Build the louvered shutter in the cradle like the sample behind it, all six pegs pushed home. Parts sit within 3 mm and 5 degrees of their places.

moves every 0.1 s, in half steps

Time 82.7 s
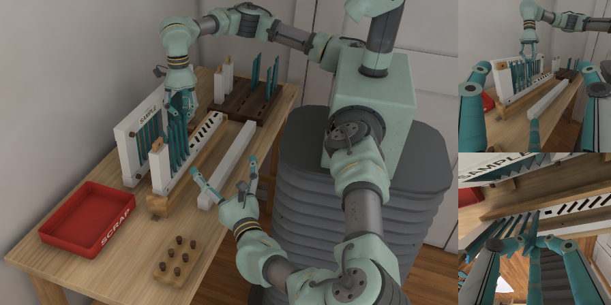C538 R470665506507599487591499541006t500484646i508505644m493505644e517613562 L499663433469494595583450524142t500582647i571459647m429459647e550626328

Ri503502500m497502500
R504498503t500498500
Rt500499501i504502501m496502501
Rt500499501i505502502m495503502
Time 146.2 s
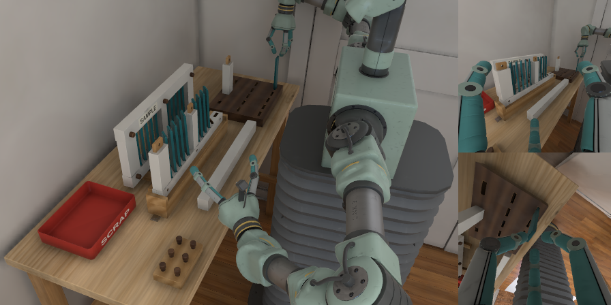C538 R555672635495599486593500463027t500478646i519511647m481511647e619627611 L500662433469494595583450524142t500582647i571459647m429459647e550626328

R500554498
R502548498502500502500t500504500i496498500m504497500
R505532497t500501500i499499500m502499500
Rt500505498i493496497m507496497
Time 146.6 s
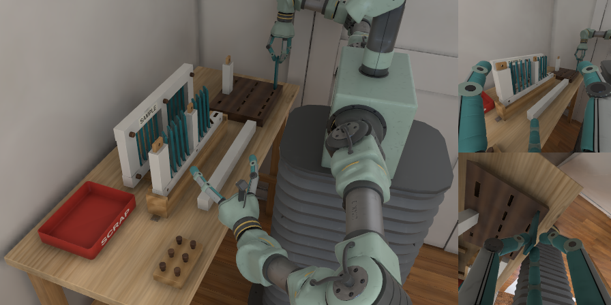C538 R555679635494599486593500463018t500483646i515508647m485508647e621628611 L500662433469494595583450524142t500582647i571459647m429459647e550626328

Rt500502500i498499500m502499500
R502500498500500500500t500503499i495497498m505497498
Rt500507497i491495495m509494495
Rt500514493i483490489m517490489
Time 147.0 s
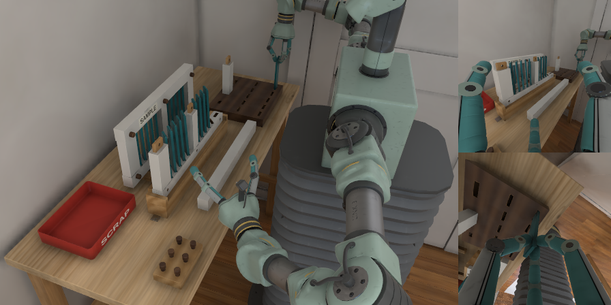C538 R556680635494599486593500463005t500486645i508505643m492505644e621628611 L500662433469494595583450524142t500582647i571459647m429459647e550626328

Rt500514493m515491490
Rt500514492i490492493m511492492
R502496498t500514493i490491494m511491493
R502492498m510491493
R502474498i491491493
R502450498
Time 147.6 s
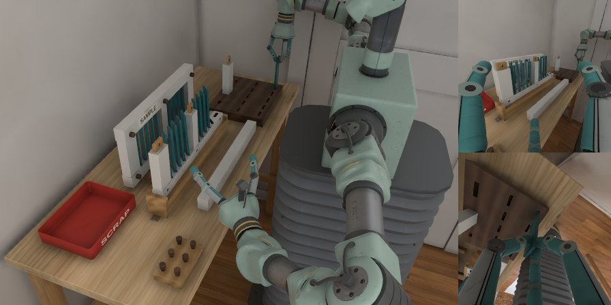C538 R556679635494599486593500463003t500487645i506505643m494505643e621628611 L500662433469494595583450524142t500582647i571459647m429459647e550626328

R500420498
R499398496
R487384480500494500500t500514492i492490493m510490492
R469384459500490500500
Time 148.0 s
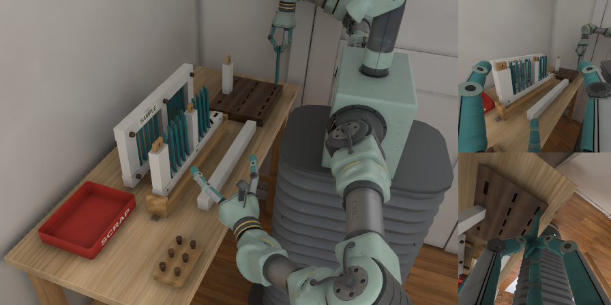C538 R555667635494599486593501464003t500487645i506505643m494505643e619627611 L500662433469494595583450524142t500582647i571459647m429459647e550626328

R444410427500480500500
R423442402500474500500t500515492m509489493
R409472384500470500500
R403488375500468500500i493489494
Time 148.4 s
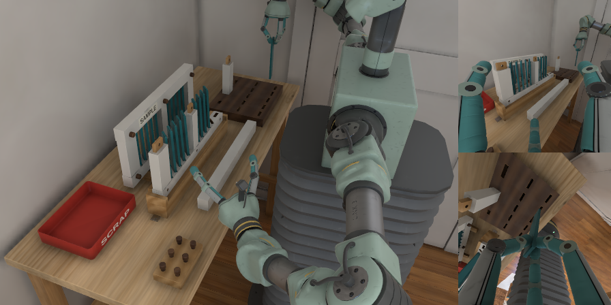C538 R546656623496599486597501474003t500487645i506505643m494504643e610626613 L500662433469494595583450524142t500582647i571459647m429459647e550626328

R401496373500468500500
R401498371500466500500
R401498371498466500500e389498498
R401498371498466500500e382498493
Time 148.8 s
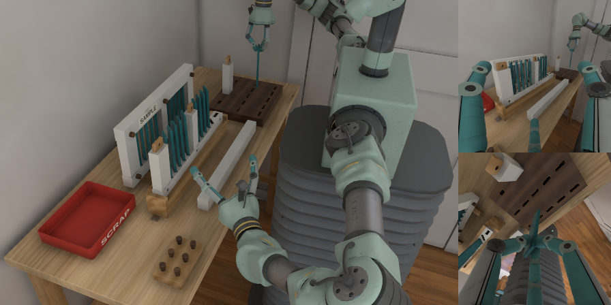C538 R532655607498599486599500489003t500487645i506504643m494504644e596626613 L500662433469494595583450524142t500582647i571459647m429459647e550626328

R401498373498466500500m508489492e377498487
R401498373500466500500e372500480
R401498373500466502500i494489494m507489493e367502471
R399498373500466502500t500514493i488492491m513492491
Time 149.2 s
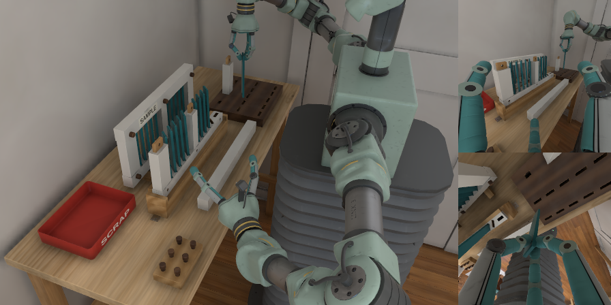C538 R515655585501599486600500509003t500487645i506504643m494504643e577625611 L499662433469494595583450524142t500582647i571459647m429459647e549626328

R399498371500466502500
R401498371500466500500
R401498373500468500500
R404498377500468500500
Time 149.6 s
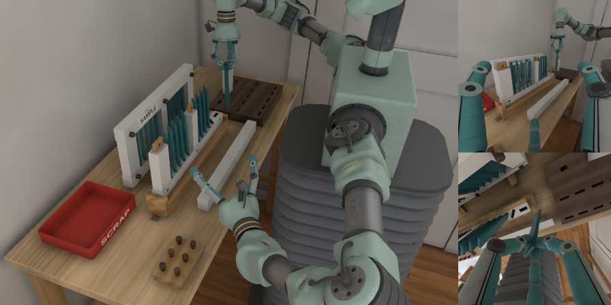C538 R500656566504599486596500526002t500487646i506505643m494505643e556624603 L499663433469494595583450524142t500582647i571459647m429459647e549626328

R416502393500472502500
R435504414500478502500
R459506446500486502500
hold
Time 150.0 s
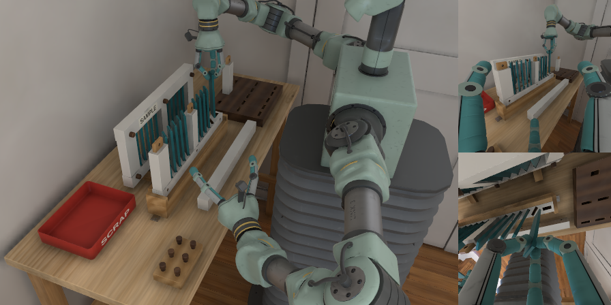C538 R489656552506599487592500539002t500487646i506505643m494505643e542623594 L499663433469494595583450524142t500582647i571459647m429459647e549626328

hold
R500498498
hold
hold
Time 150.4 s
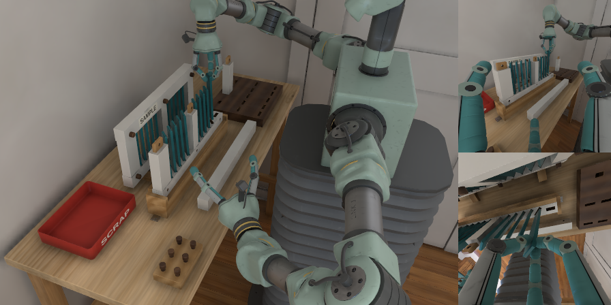C538 R487657550505599487592500540002t500487646i506505643m494505643e540623593 L500662433469494595583450524142t500582647i571459647m429459647e549626328

hold
hold
R504498503
R505498505
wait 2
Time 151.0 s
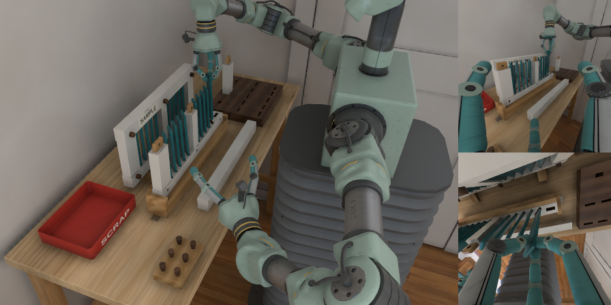C538 R488657551505599487592500540002t500487646i506505643m494505643e540623593 L499663433469494595583450524142t500582647i571459647m429459647e549626328

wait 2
R502500500498500500500
R502504502
R502508502496500501500
R503512505
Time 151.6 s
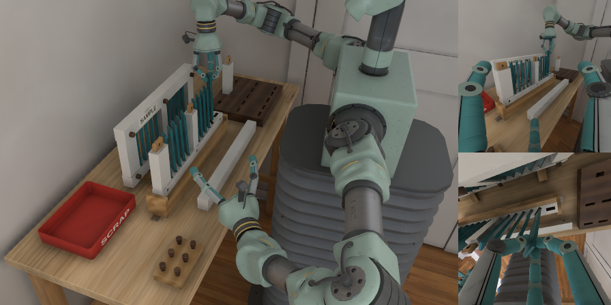C538 R488657551505599486592501540002t500487646i506505643m494505643e541624593 L499663433469494595583450524142t500582647i571459647m429459647e549626328

R504512503
R504514503
R504514501
R502514500
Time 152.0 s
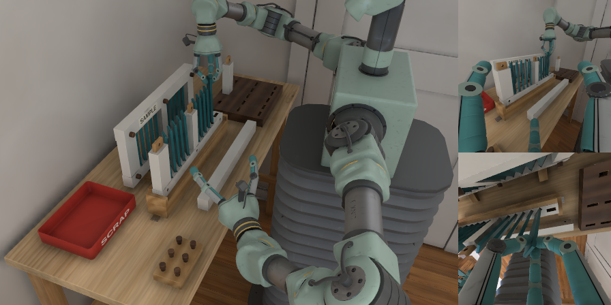C538 R488660551505599485592501540002t500487646i506505643m494505643e541626594 L499663433469494595583450524142t500582647i571459647m429459647e549626328

R502512500
R502512502
R504512503
R504514503
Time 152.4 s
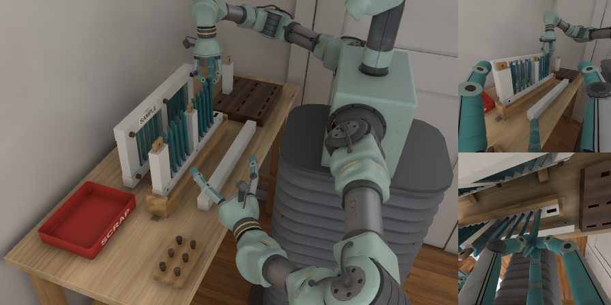C538 R488662551505599485592502540002t500487646i506505643m494505643e541628594 L499663433469494595583450524142t500582647i571459647m429459647e549626328

R504514501
R504514501
R504510501
hold
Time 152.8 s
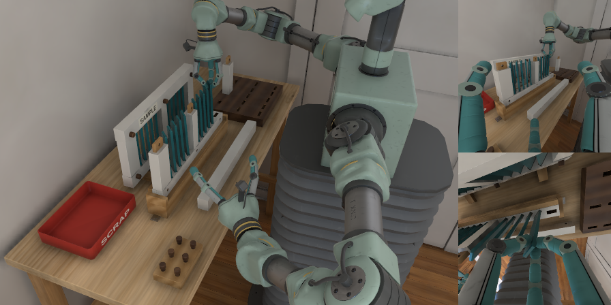C538 R488664551505599485592501540002t500487646i506505643m494505643e542629594 L499663433469494595583450524142t500582647i571459647m429459647e549626328

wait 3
Rt500507497i494496496m506496496
Rt500500499i499500500m501500500
Rt500499500i501501500m499501500
Rt500497500i502501500m498501500
Rt500497500i503501500m497501500
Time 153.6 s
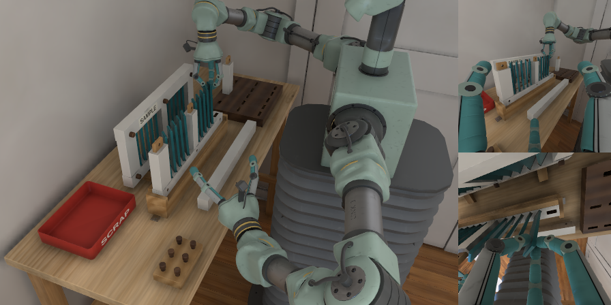C538 R488665551505599485592502540008t500484646i508506644m492506644e542630594 L499663433469494595583450524142t500582647i571459647m429459647e549626328

Ri503501500m497501500
Ri504502501m496502501
Rt500499500i505502501m494503501
Rt500498501i506502502m494502502
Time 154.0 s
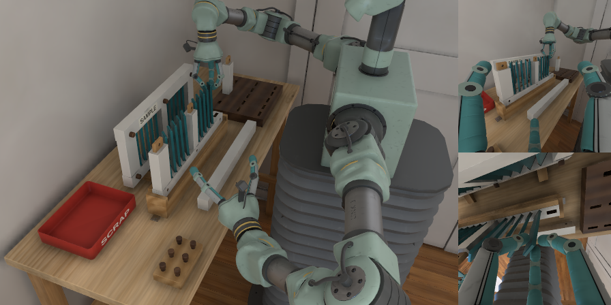C538 R488665551505599485592502540014t500482646i511508644m488508645e542630594 L499663433469494595583450524142t500582647i571459647m429459647e549626328

Ri505502502m495502502
hold
Ri502501501m498501501
R500494500
R500488500
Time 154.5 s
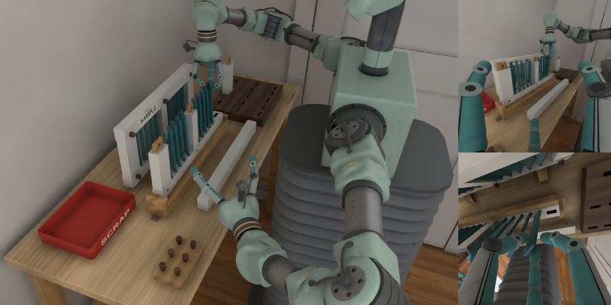C538 R488664551505599485592502540023t500480647i516510646m483510647e542630594 L499663433469494595583450524142t500582647i571459647m429459647e549626328

R500470502i501500500e491486493
R501446506500502500500
R508440531502510500500t500499500m499500500
R520456574504522499500i501501500
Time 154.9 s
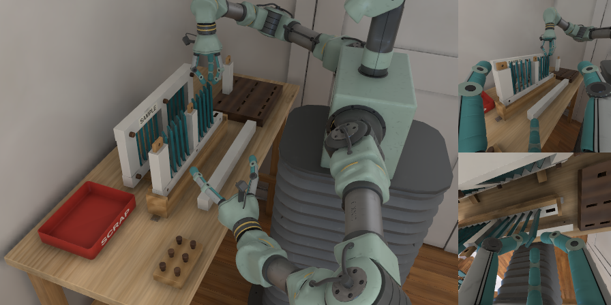C538 R488658553505599485593501538024t500480647i517510646m483510647e541626594 L499663433469494595583450524142t500582647i571459647m429459647e550626328

R530480613506534499500t500499500m498501500
R536498643508544499500i501501500m499501500
R541506653510548499500t500499500i501501500m499501500
R540508657510548499500
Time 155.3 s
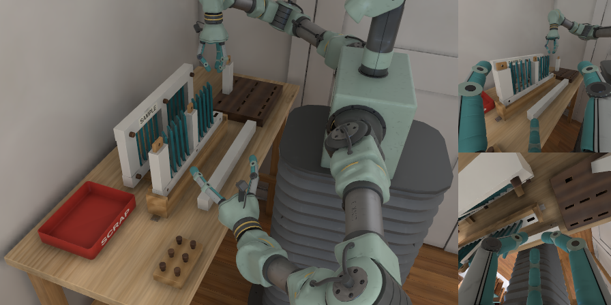C538 R492657573502599488598500517026t500479647i518511646m482511647e552623601 L500662433469494595583450524142t500582647i571459647m429459647e550626328

R540510657510548499500t500498500i501501500m499501500
R541510655510548499500e570486532
R541510655510548499500i502500500m499501500
R541510655512548500500i501500500m499500500
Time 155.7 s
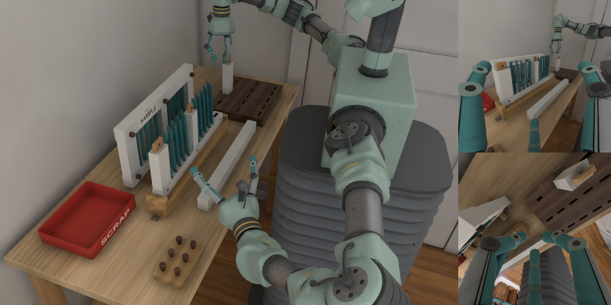C538 R497659593501600492600499495029t500477647i519511646m481512647e563622606 L500663433469494595583450524142t500582647i571459647m429459647e550626328

R539510655512548500500t500499500i501501500m499500500
R539512655512548498500i501501500m499500500
R536520634510542499500
R528536601508530499500
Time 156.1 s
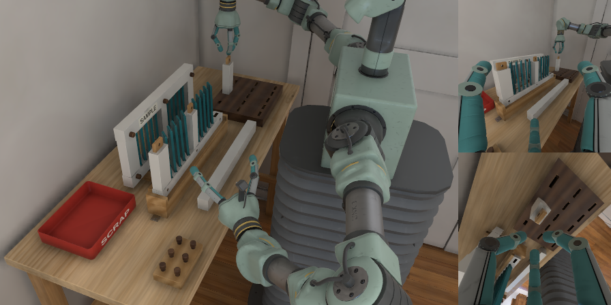C538 R503662618500600498595499469031t500476647i521512646m480512647e569621609 L500662433469494595583450524142t500582647i571459647m429459647e550626328

R520540561506520499500
R510532530
R505516511502504500500
hold
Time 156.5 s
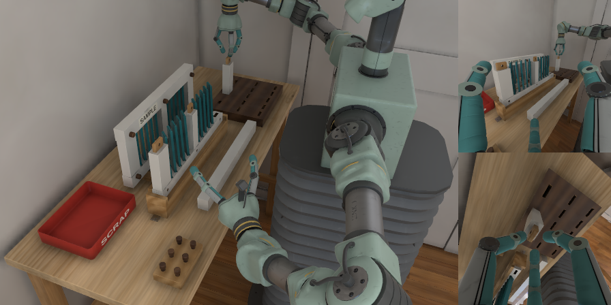C538 R504666624501600500593499463031t500476647i521512647m480512647e571623609 L500662433469494595583450524142t500582647i571459647m429459647e550626328

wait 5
R500498498
hold
hold
R502512498
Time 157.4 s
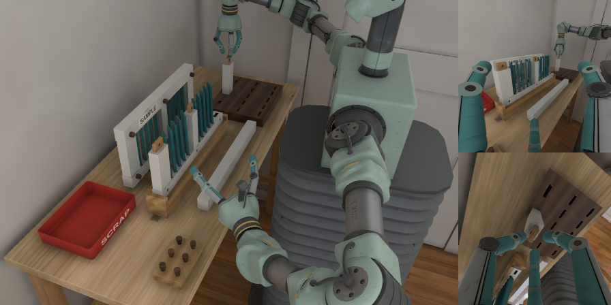C538 R504667624500600500593500463031t500476647i521512647m480512647e571623609 L500662433469494595583450524142t500582647i571459647m429459647e550626328

R503528496
R503540496
R503544496
R502532498
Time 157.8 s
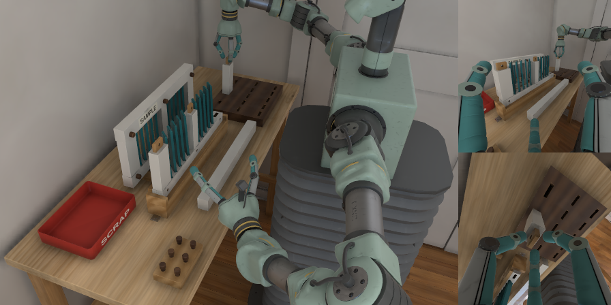C538 R504672624500600500593500463031t500476647i521512647m480512647e572626610 L500662433469494595583450524142t500582647i571459647m429459647e550626328

hold
hold
Rt500505500i497498500m504498500
Rt500506500i496497500m505497500
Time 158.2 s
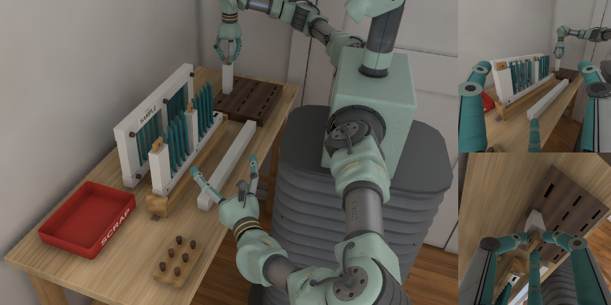C538 R504674624500600500593500463028t500479647i519511647m481511647e572628610 L500662433469494595583450524142t500582647i571459647m429459647e550626328

Rt500506500
Rt500506500i496497500m505497500
Rt500506500i496498500m505497500
Rt500506500i496498500m505497500
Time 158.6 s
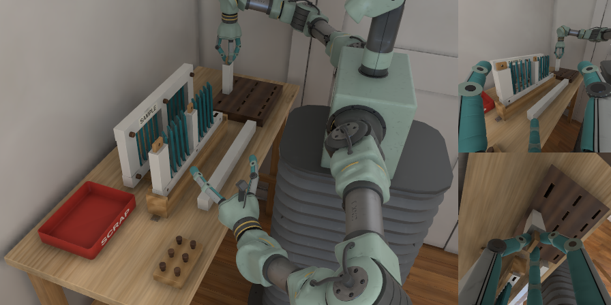C538 R504674624500600500593500463016t500486647i515509647m486508647e572628610 L500662433469494595583450524142t500582647i571459647m429459647e550626328

Rt500501499i495498500m501499499
Rt500500499i495497500
Rt500507497i495496497m507495496
R502498498t500516493i488492492m517489491
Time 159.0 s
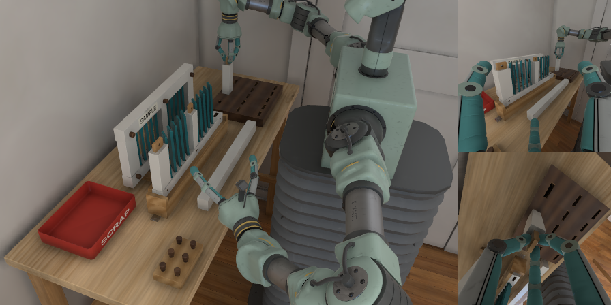C538 R504674624500600500593500463010t500486647i510507646m489508646e572628610 L500662433469494595583450524142t500582647i571459647m429459647e550626328

Rt500523488i480487485m524485484
Rt500524486i480485484m521484483
Ri483485486m516483486
Rt500519489i486487489m512484489
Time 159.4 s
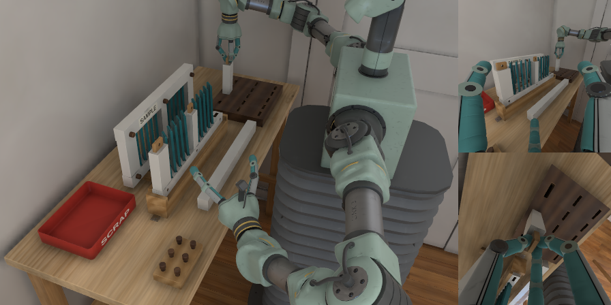C538 R504674624500600500593500463003t500488646i507507644m496507644e572628610 L500662433469494595583450524142t500582647i571459647m429459647e550626328

R502494498t500516492i491489493m507486493
R502476498
R502454498t500516491i492488492
R502430498t500518489m507486492
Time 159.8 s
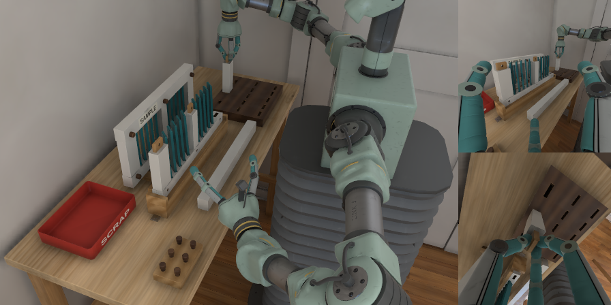C538 R504671624500600500593500463004t500488647i507506644m495507645e572627610 L500662433469494595583450524142t500582647i571459647m429459647e550626328

R503412496
R499400478t500520489i490487491m509484491
R494396455t500521488i488486489m511483489
R487416419t500523486i486485487m513481487e484448488
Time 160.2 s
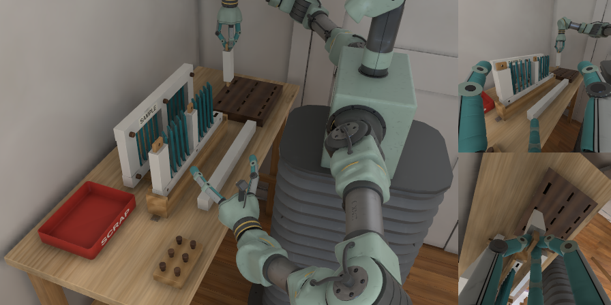C538 R504659622500600500593500463004t500487647i507506644m495506644e571619609 L500662433469494595583450524142t500582647i571459647m429459647e550626328

R483444389e481462489
R481470366t500524486i486485488e477478489
R478484355i487485488m512481487
R479490352
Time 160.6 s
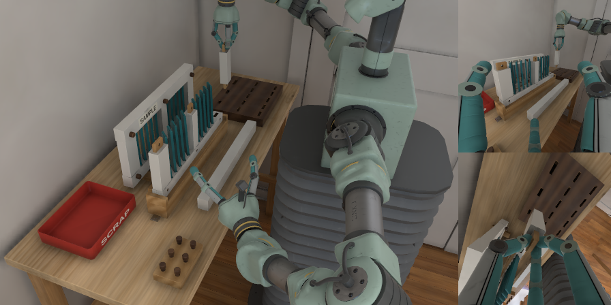C538 R501652604500600500593500463003t500488647i507506644m495506644e568615607 L500663433469494595583450524142t500582647i571459647m429459647e550626328

R479492352
R479492352t500524485i488484489m511481488
R479492352
R478492354
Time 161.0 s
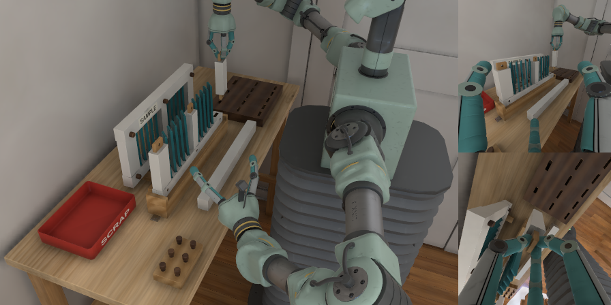C538 R497651579500600501593500463003t500487647i507506644m495506644e560615604 L499662433469494595583450524142t500582647i571459647m429459647e550626328

R480494358m510480488
R483498378
R487502405i489484490m509480489
R492504440
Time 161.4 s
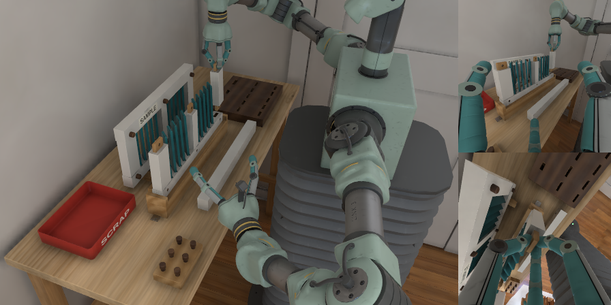C538 R494652561500600501593500463003t500487647i507505644m495506644e550615599 L499663433469494595583450524142t500582647i571459647m429459647e550626328

R498504469500500502500
hold
R502498498t500525484i491484490m508480489
hold
hold
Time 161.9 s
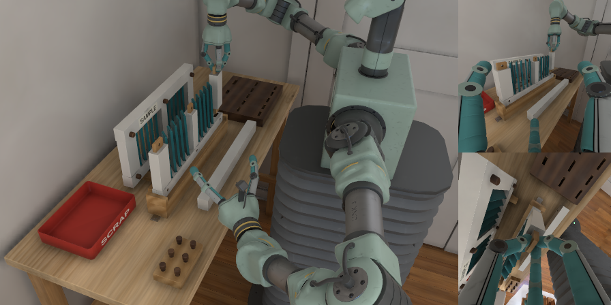C538 R493652559499600500593501463003t500487647i507505644m495506644e548616597 L500663433469494595583450524142t500582647i571459647m429459647e550626328

hold
hold
Ri492483490m508480490
R504498503
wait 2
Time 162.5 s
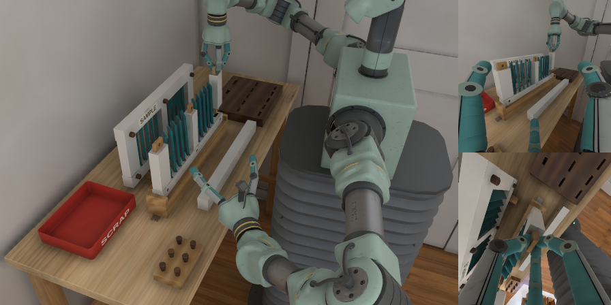C538 R493652559499600500593501463003t500487647i507505644m495505645e548616597 L499663433469494595583450524142t500582647i571459647m429459647e550626328

R504500503500502500500
R504504503498506502500
R504508503498508502500
R504512503
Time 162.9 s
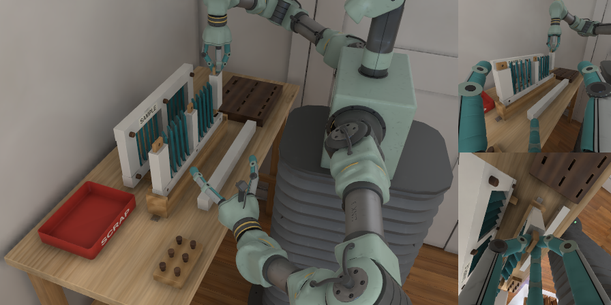C538 R493653559499600500592501461003t500487647i507505644m495505645e548617598 L499663433469494595583450524142t500582647i571459647m429459647e550626328

R504512503498504502500t500526483i492483490m507481490
R504512501
R504514501
R504514501
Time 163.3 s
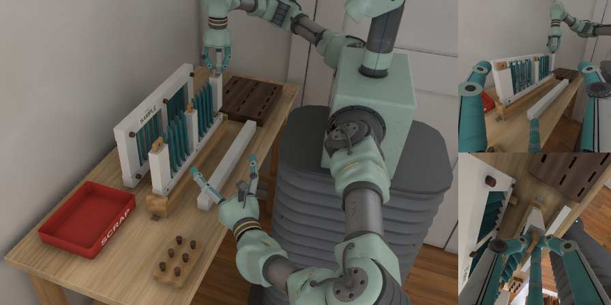C538 R494655559498600499592501460003t500487647i507505644m495506645e549619598 L499662433469494595583450524142t500582647i571459647m429459647e550626328

R502498500
R504496503
hold
hold
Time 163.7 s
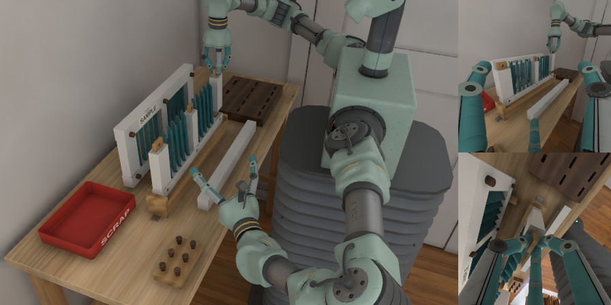C538 R494655559498600499592501460003t500487646i507505644m495506645e549619599 L499663433469494595583450524142t500582647i571459647m429459647e550626328

hold
hold
hold
R502494500
R502490500
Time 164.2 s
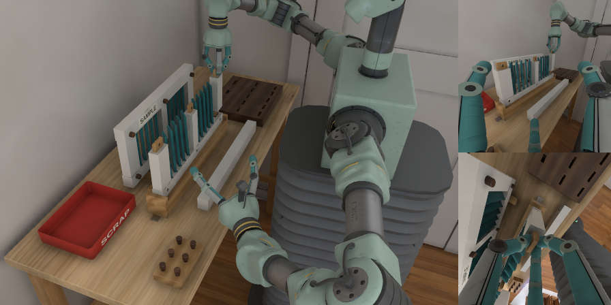C538 R494655559499600499592501460003t500487646i507505644m495506645e549619599 L500662433469494595583450524142t500582647i571459647m429459647e550626328

R502492500
R502498498500502502500
R502506498
R502510498
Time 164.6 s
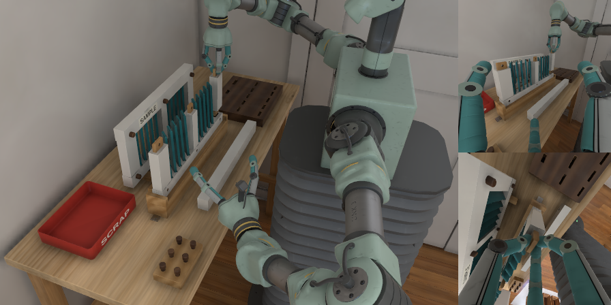C538 R494655559498600499591501459003t500487646i507505644m495506645e549619599 L499663433469494595583450524142t500582647i571459647m429459647e550626328

R502512500
R502512500
R504512501t500527483i493483491m506481491
R504512501
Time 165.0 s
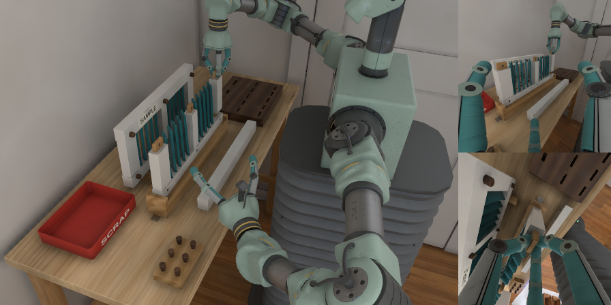C538 R493657559498600499591502459003t500487646i507505644m495506645e549620599 L499663433469494595583450524142t500582647i571459647m429459647e550626328

R504514501
R502514500
R502514502
R502512502
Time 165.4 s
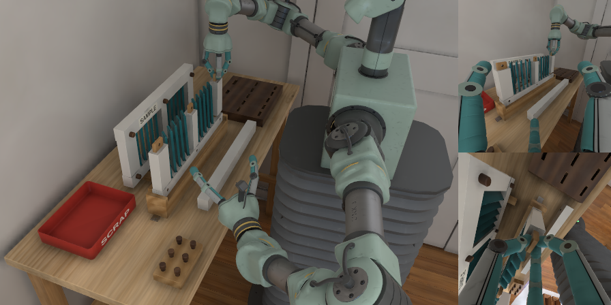C538 R494659559498600499591501459003t500487646i507505644m495506645e549622599 L499663433469494595583450524142t500582647i571459647m429459647e550626328

R502512502
R502512500
hold
R504504501
